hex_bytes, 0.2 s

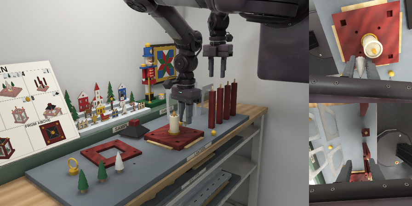R 253 164 1049, 0 100 -1, 76 -1 -65, 40. L 105 303 892, 0 100 0, -56 0 83, 24. Base. Camera 391, -1 26 97, 100 3 0

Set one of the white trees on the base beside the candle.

7F67FC800800800800A3C8127FB800800800800D17800800800
